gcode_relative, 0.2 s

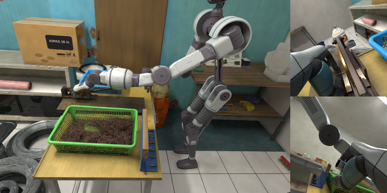R 501 124 150, 1 86 -50, 17 49 85, 25, tips 21 36 153, 30 80 154, 6 81 154. L 993 141 47, 5 -13 -99, -100 -4 -5, 12, tips 24 -35 133, 26 -81 135, 9 -54 92. Base. Camera 634 1310 816, -8 -85 -53, -100 5 8

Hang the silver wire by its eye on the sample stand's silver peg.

T1 G91 G1 X-0.2 Y0.3 Z-0.6 A0.0 B0.0 C0.0 S24.3
T2 G91 G1 X-1.2 Y-0.3 Z-1.3
